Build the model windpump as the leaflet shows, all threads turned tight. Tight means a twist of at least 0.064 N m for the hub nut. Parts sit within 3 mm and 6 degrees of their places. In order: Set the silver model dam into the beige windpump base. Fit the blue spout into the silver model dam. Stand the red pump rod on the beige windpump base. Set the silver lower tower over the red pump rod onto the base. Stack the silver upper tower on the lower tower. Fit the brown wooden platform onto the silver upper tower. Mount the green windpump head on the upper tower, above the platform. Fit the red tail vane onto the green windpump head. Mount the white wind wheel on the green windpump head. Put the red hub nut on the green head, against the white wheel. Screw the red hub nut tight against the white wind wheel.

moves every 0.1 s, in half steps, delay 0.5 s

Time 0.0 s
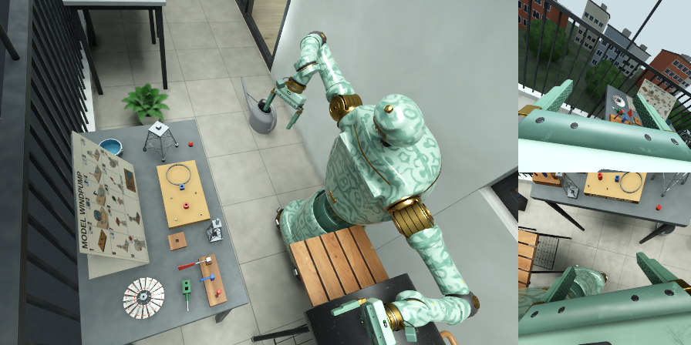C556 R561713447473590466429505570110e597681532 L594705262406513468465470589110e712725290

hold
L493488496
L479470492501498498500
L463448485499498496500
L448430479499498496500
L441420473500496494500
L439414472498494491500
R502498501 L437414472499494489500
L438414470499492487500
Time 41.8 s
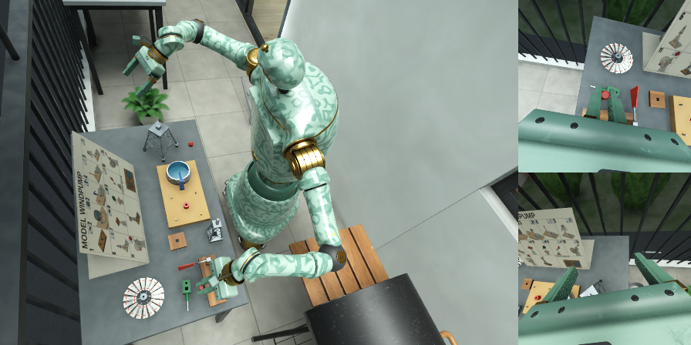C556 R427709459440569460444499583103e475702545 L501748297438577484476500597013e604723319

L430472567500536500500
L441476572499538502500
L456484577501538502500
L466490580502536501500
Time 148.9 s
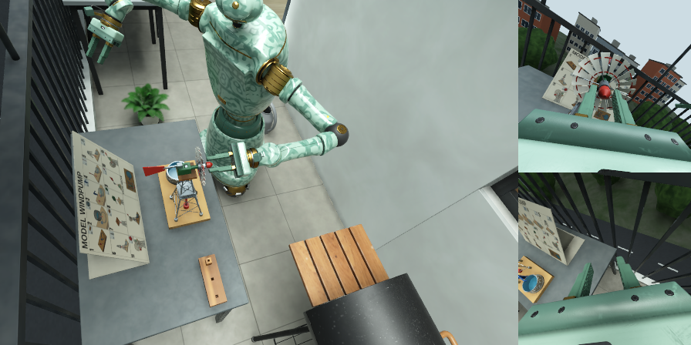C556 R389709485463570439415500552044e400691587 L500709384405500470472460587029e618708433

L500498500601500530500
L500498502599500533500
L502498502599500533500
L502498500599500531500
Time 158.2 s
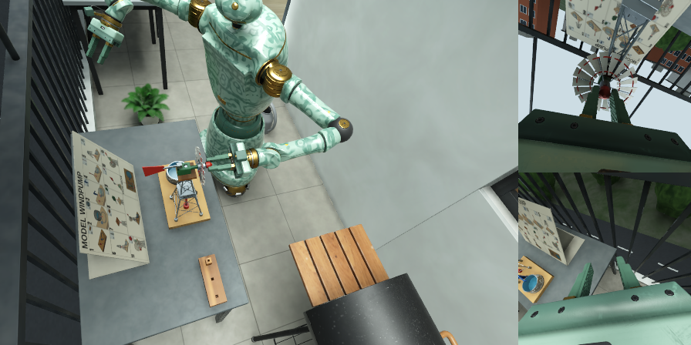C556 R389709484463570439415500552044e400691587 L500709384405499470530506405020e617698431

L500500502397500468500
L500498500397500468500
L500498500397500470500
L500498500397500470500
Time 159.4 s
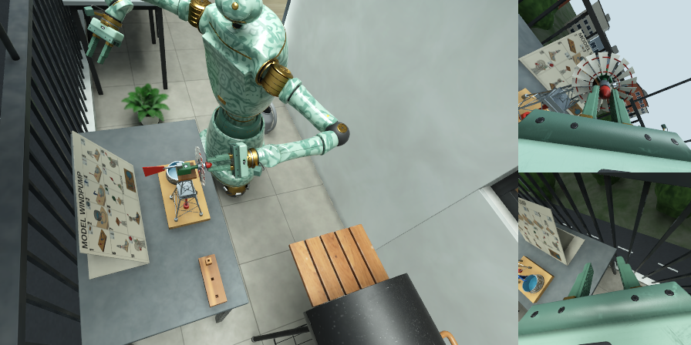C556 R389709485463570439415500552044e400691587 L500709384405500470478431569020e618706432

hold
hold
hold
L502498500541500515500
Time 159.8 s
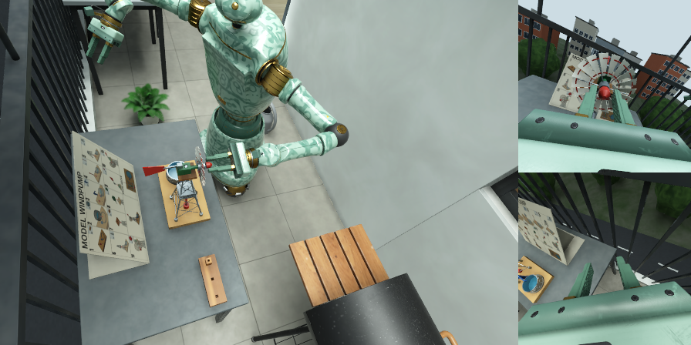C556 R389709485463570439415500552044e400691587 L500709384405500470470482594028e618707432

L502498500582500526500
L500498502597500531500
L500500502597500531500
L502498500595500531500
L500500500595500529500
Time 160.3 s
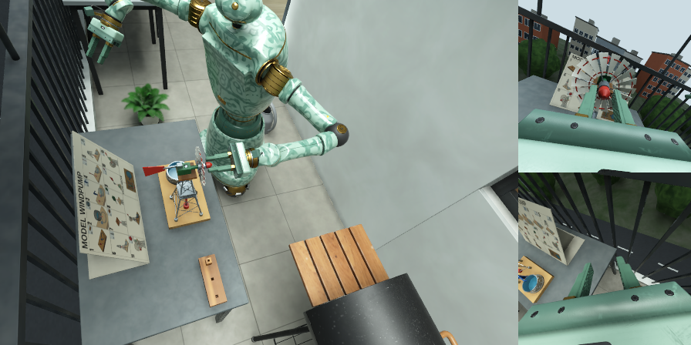C556 R389709485463570439415500552044e400691587 L500709384405500470470483594028e618707432

L500498502597500529500
L500500502597500531500
L502498500595500531500
L502498500595500529500
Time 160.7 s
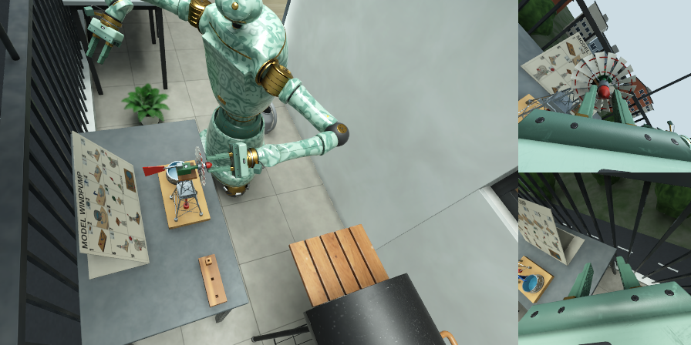C556 R389709485463570439415500552044e400691587 L500709384405500470481423561028e618706432

L500500502597500529500
L500498502597500531500
L500498500595500531500
L500500500595500529500
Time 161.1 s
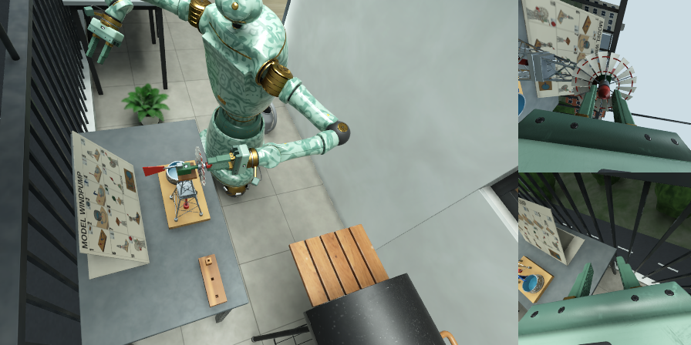C556 R389709485463570439415500552044e400691587 L500709384405500470502400493028e618704432

L500498502595500529500
L500498502597500531500
L502500500597500531500
L502500500595500531500
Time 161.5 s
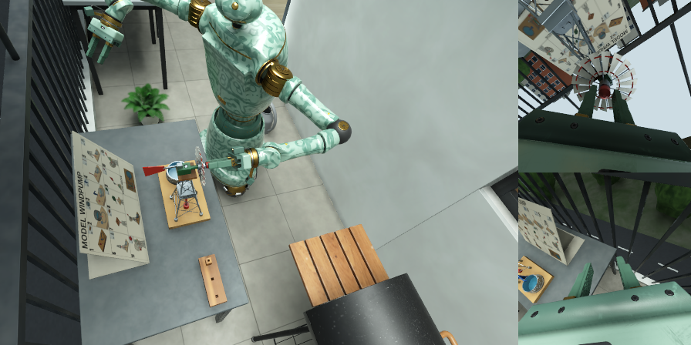C556 R389709485463570439415500552044e400691587 L500709384405500470522433429028e618701432

L500498502595500531500
L500498502597500531500
L500498500597500529500
L500500500597500529500
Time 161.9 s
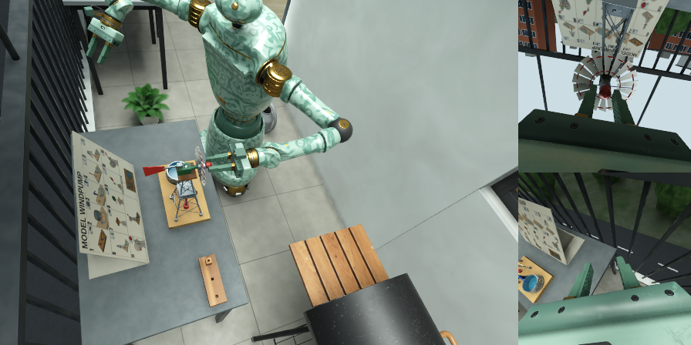C556 R389709485463570439415500552044e400691587 L500709384405500470530503405028e617699431

L500500502597500531500
L502498502591500530500
L502498500556500518500
L500498500520500507500
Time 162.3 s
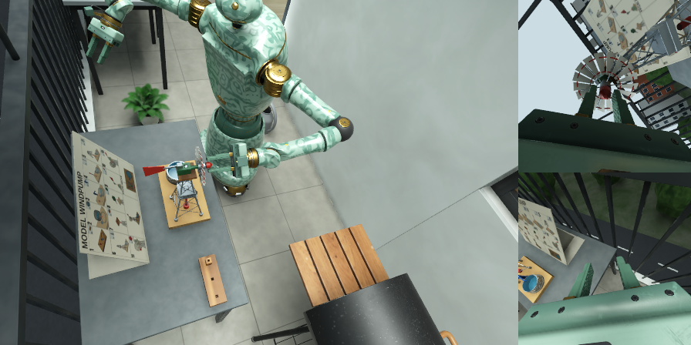C556 R389709485463570439415500552044e400691587 L500709384405500470521571433028e617697431

hold
L500500502500500500487
hold
hold
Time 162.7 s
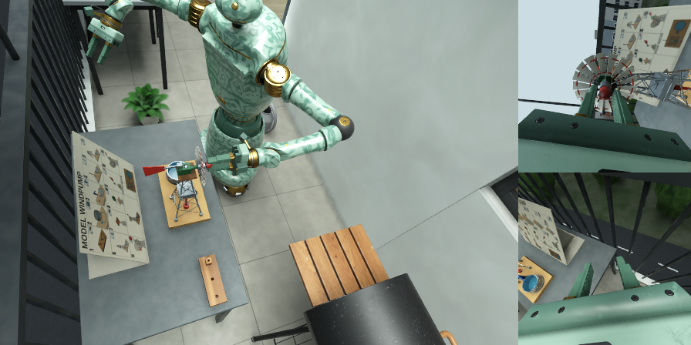C556 R389709485463570439415500552044e400691587 L500709384405500470501600497028e617695431

hold
hold
hold
L502498500459500487500e502510500
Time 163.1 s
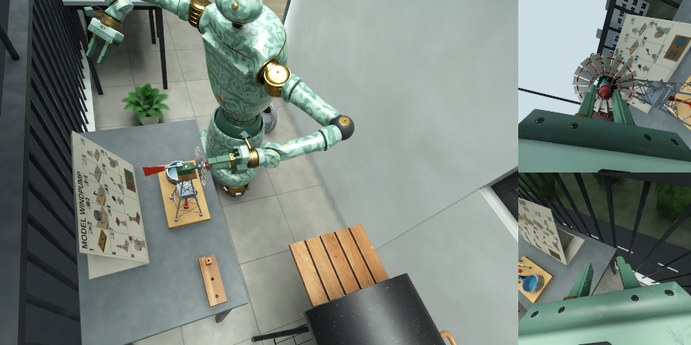C556 R389709485463570439415500552044e400691587 L500709384405500470498600506027e617695431

L502498500418500474500
L500498500403500469500
L500500502403500469500
L500500502403500469500
L500500500403500469500
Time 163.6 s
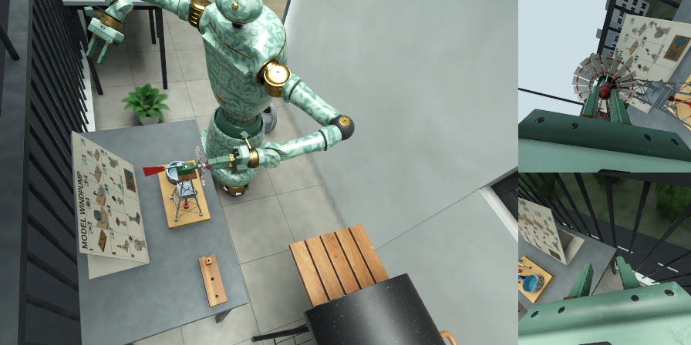C556 R389709485463570439415500552044e400691587 L500709384405500470499600503020e617695431

L500498500403500469500
L500498500403500469500
L500498500403500469500
Re500500500 L500500500403500469500e500516502
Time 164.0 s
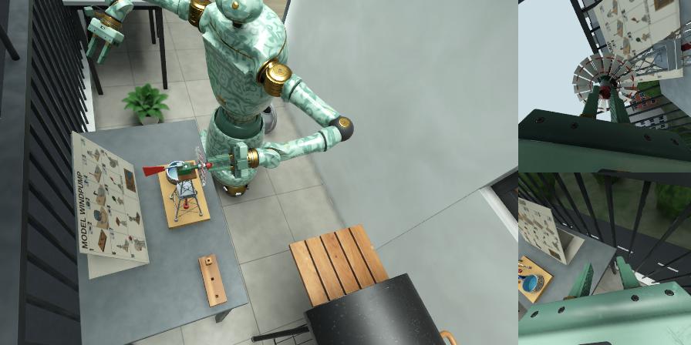C556 R389709485463570439415500552044e400691587 L500709384405500470520575437020e617697431

L500500502403500469500
L502498502403500471500
L502498500403500471500
L500498500403500469500
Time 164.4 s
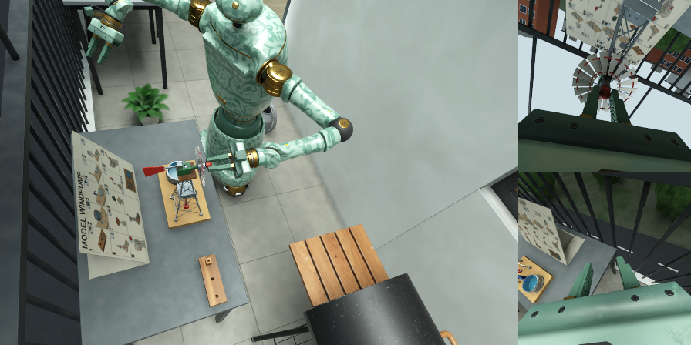C556 R389709485463570439415500552044e400691587 L500709384405500470530508405020e617698431

L500498500403500469500
L502498500403500471500
L502498500403500471500
L500498500403500469500
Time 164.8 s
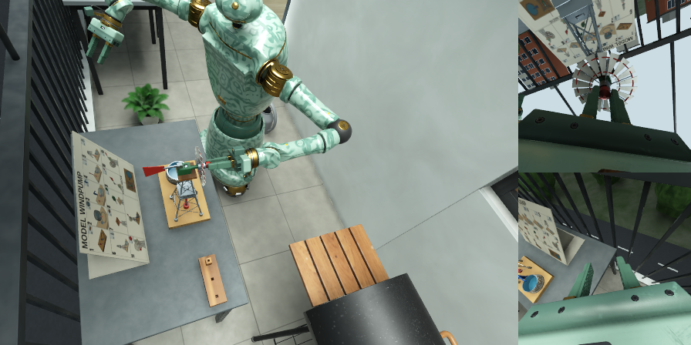C556 R389709485463570439415500552044e400691587 L500709384405500470523437426020e618701432

L500498502403500469500
L500498502403500471500
L500498502403500471500
L500498500403500471500
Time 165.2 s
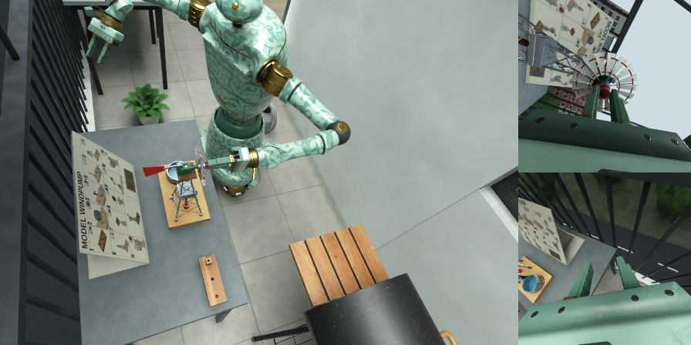C556 R389709485463570439415500552044e400691587 L500709384405500470503401489020e618703432

L500500500403500471500
L500500500411500471510
L500498502444500482509
L500498502
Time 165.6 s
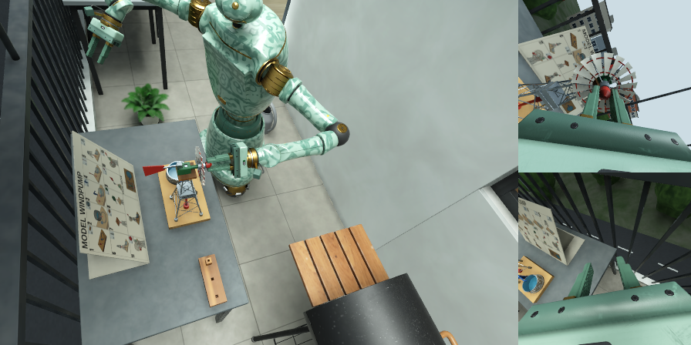C556 R389709485463570439415500552044e400691587 L500709384405500470481421558020e618705432

hold
hold
hold
hold
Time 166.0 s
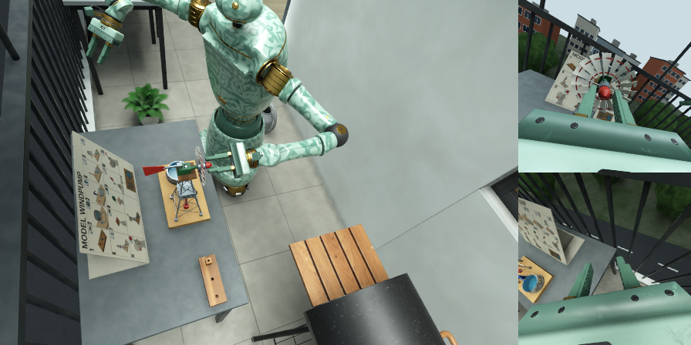C556 R389709485463570439415500552044e400691587 L500709384405500470470479593030e617707432

L500500500541500513500
L500500500582500526500
L500498502595500529500
L500498502597500531500
L502498502597500531500
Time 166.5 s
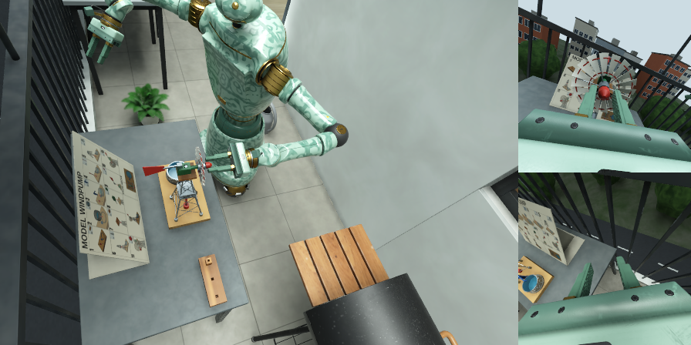C556 R389709485463570439415500552044e400691587 L500709384405500470470483594029e617707432

L502500500595500531500
L500500500595500529500
L500498500595500529500
L500498502595500531500
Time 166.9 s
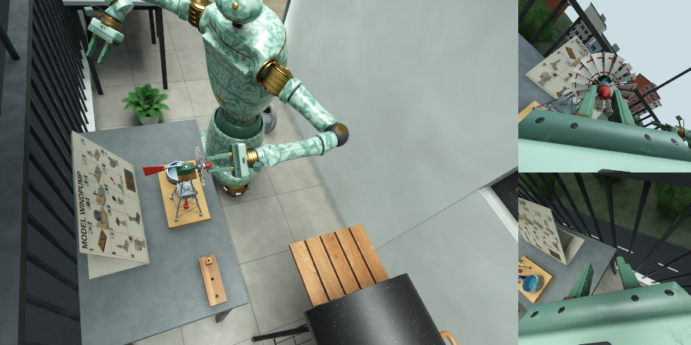C556 R389709485463570439415500552044e400691587 L499709384405500470478430568029e617706432

L500498502597500531500
L502500500597500529500
L500500500595500529500
L500498502595500531500
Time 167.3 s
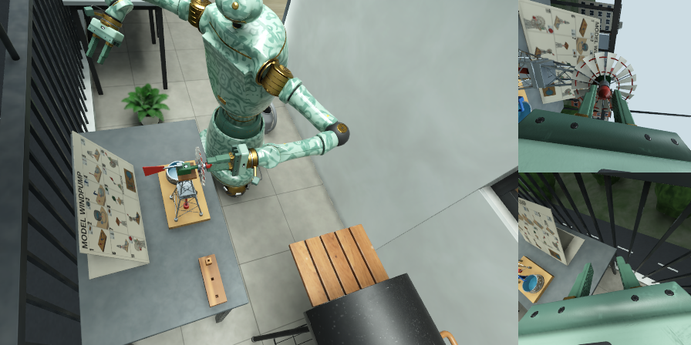C556 R389709485463570439415500552044e400691587 L499709384405500470499400503029e617705432

L502498502595500531500
L502498502595500529500
L500498500597500531500
L500500500597500531500
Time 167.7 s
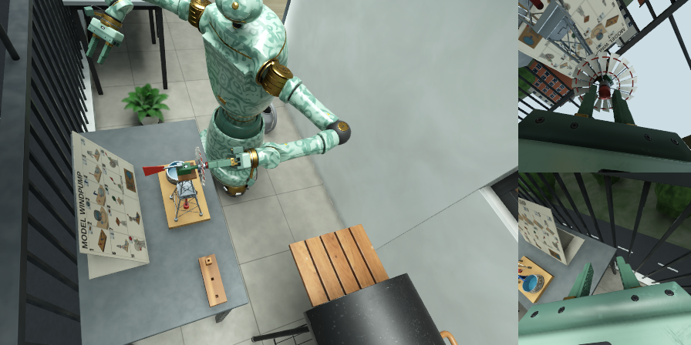C556 R389709485463570439415500552044e400691587 L500709384405500470520426436029e618703432

L500500500595500531500
L500498502595500531500
L500498502597500531500
L500498502597502531500
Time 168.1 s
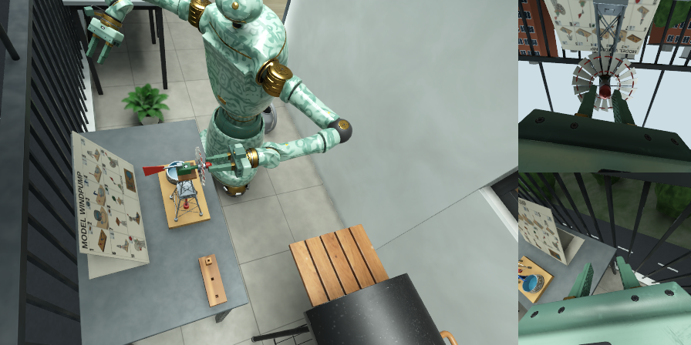C556 R389709485463570439415500552044e400691587 L500709384405500470530492405029e618700432

L500500500597502531500
L500500500597500531500
L502498502591500528500
L502498502556500518500
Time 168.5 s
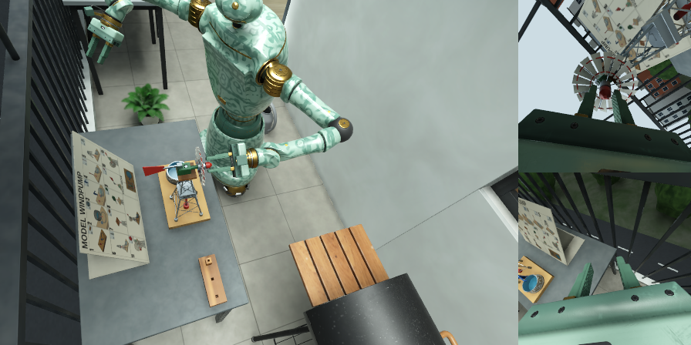C556 R389709485463570439415500552044e400691587 L499709384405500470523564426029e617698431

hold
hold
L500498500500500500486
hold
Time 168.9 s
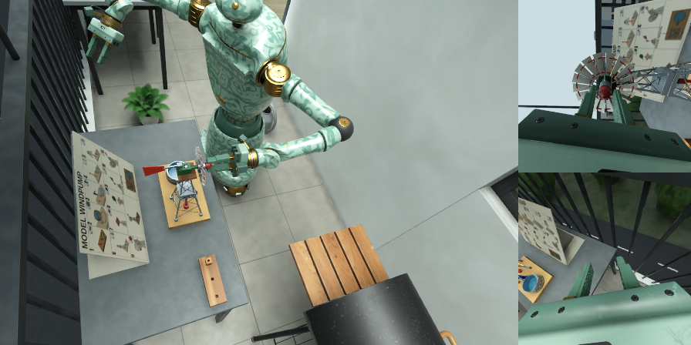C556 R389709485463570439415500552044e400691587 L499709384405500470503599489029e617696431

hold
hold
hold
hold
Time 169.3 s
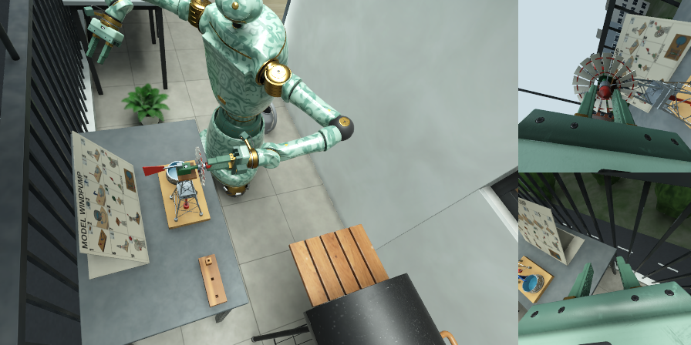C556 R389709485463570439415500552044e400691587 L500709384405500470498600505029e617695431

L500500502459500487500
L500500502418500474500
L500498500403500469500
L500498500403500469500e502510500
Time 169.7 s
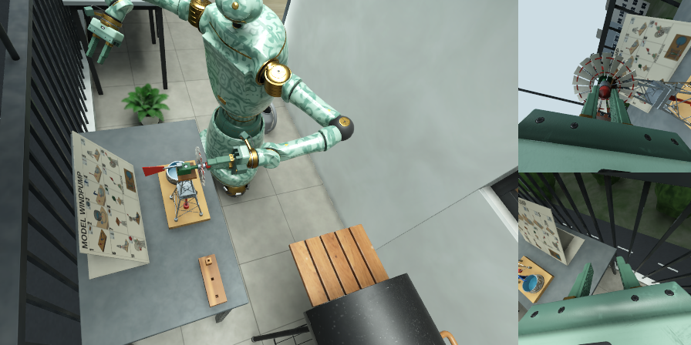C556 R389709485463570439415500552044e400691587 L500709384405500470498600505020e617695431

L500498500403500469500
L500498500403500469500
L500498502403500469500
L502500502403500469500
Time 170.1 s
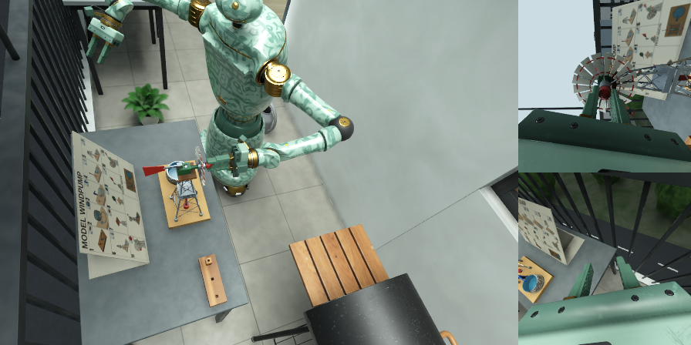C556 R389709485463570439415500552044e400691587 L499709384405500470510594467020e617696431

L502500500403500469500
L500500500401500469500
L500498500403500471500
L500498502403500471500
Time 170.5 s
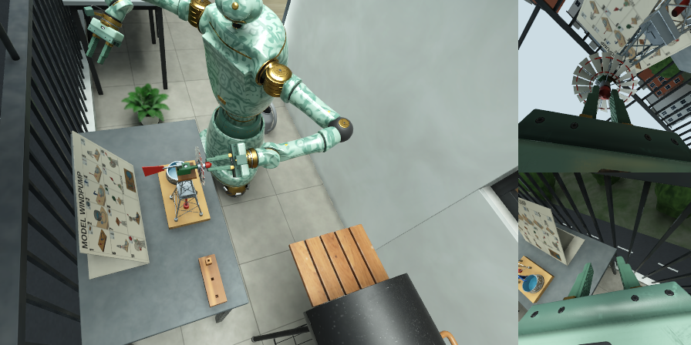C556 R389709485463570439415500552044e400691587 L499709384405500470527544414020e617697431

Re500500502 L500498502401500469500e500518502
L500498500401500469500
L500498500403500469500
L502500500403500469500
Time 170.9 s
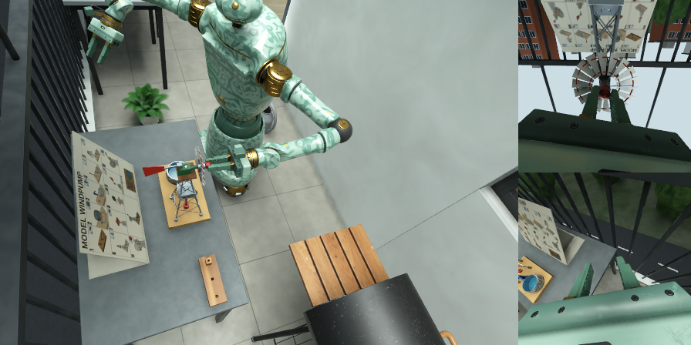C556 R389709485463570439415500552044e400691587 L499709384405500470528469409020e617699431

L502498500403500471500
L500498500403500471500
L500498502403500471500
L500498502403500471500
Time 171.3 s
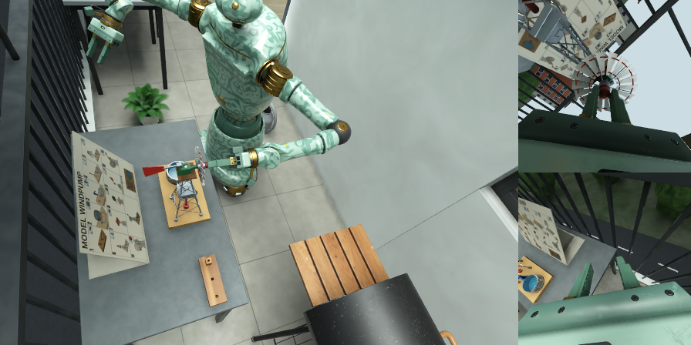C556 R389709485463570439415500552044e400691587 L499709384405500470514411456020e617702431

L500498500403500471500
L500498500405500471500
L500498502405500471500
L500498502409500472510
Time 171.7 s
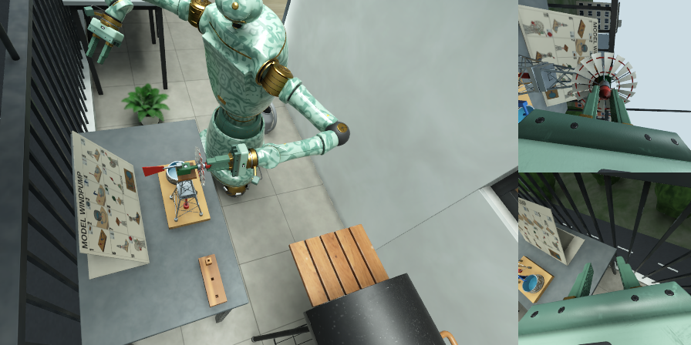C556 R389709485463570439415500552044e400691587 L499709384405500470491404527020e617704432

L500498500444500482508
L500500500480500493500
hold
hold
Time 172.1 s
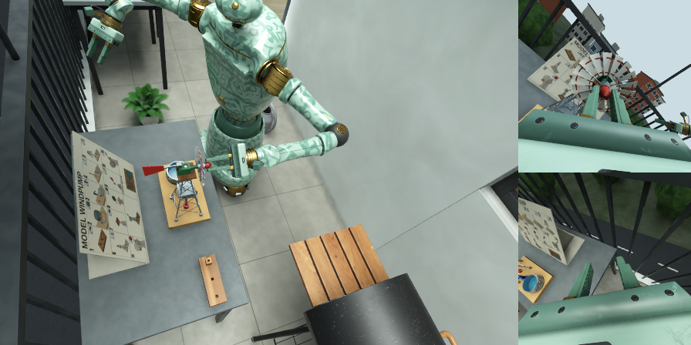C556 R389709485463570439415500552044e400691587 L499709384405500470474450583020e617706432

hold
L502498502541500515500
L502498502582500526500
L500498500597500531500
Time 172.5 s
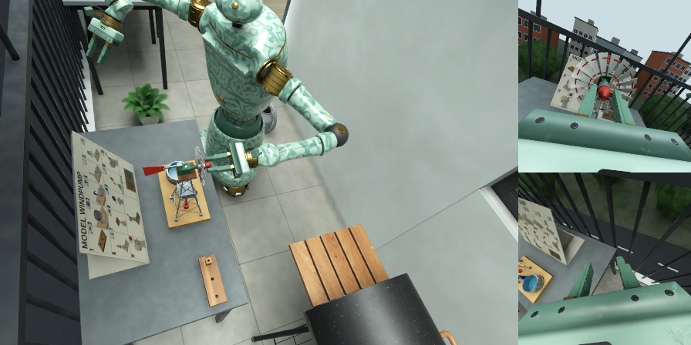C556 R389709485463570439415500552044e400691587 L499709384405500470470485594028e617707432

L500500500599500531500
L500498500597500531500
L500500502597500531500
L500498502597500531500
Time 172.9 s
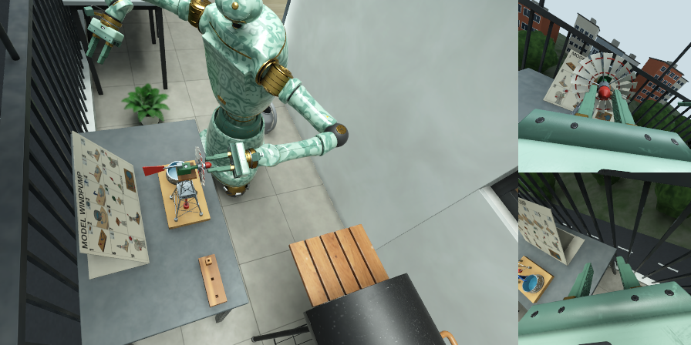C556 R389709485463570439415500552044e400691587 L499709384405500470472463589028e617707432

L500498502597500531500
L500498502597500531500
L502500500597500529500
L502500500597500529500
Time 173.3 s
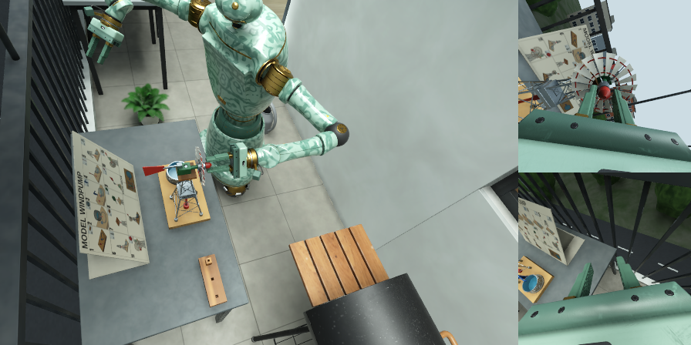C556 R389709485463570439415500552044e400691587 L499709384405500470488409539028e617706432

L500500502597500531500
L500498502597500531500
L500498500597500531500
L500498500597500531500
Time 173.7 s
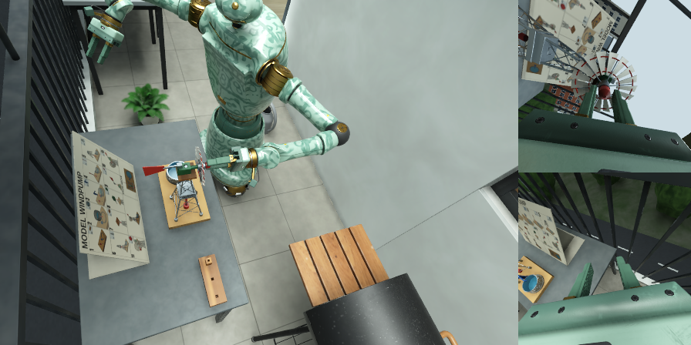C556 R389709485463570439415500552044e400691587 L499709384405500470511406466028e617704432

L502498500597500531500
L502500502597500531500
L500500502597500531500
L500498500597500531500
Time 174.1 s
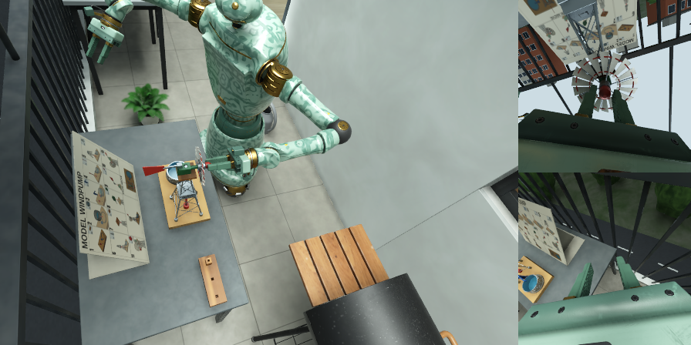C556 R389709485463570439415500552044e400691587 L499709384405500470527458414028e617701431

L500498500597500531500
L500498502597500531500
L500498502599500531500
L500498500597500531500
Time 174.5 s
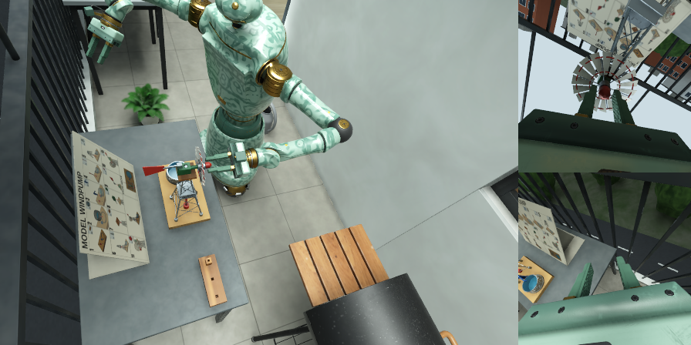C556 R389709485463570439415500552044e400691587 L499709384405500470529533410028e617699431

L500500500591500530500
L500500502559500520500
L502498502
hold
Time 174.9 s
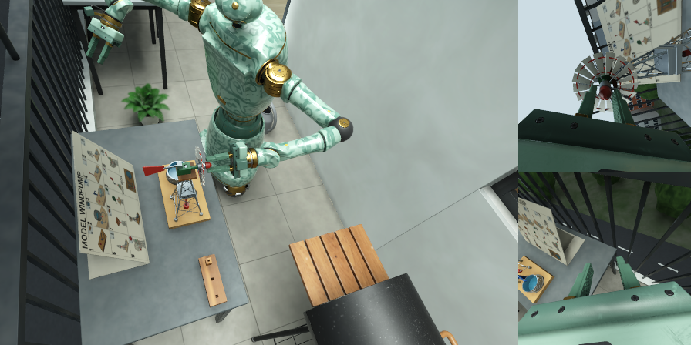C556 R389709485463570439415500552044e400691587 L499709384405500470514589457028e617697431

L500498500500500500487
L500500500
hold
hold
